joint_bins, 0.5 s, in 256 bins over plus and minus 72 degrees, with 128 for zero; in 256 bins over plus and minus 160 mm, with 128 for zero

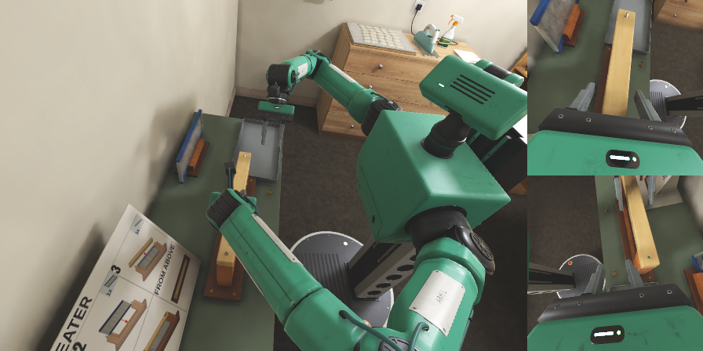R joints 90 64 -72 127 -65 65 -22, 455 -151 230, 7 67 -74, 99 -10 0, 39. L joints -64 142 62 105 -37 43 -57, 555 40 168, -7 -68 -73, -99 11 0, 75. Torso joints 526. Base. Camera 562 495 786, -11 -66 -74, -99 2 12

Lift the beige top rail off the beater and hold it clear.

128 128 128 128 128 128 128 90 128 128 128 128 128 127 129 17 128 128 128 128
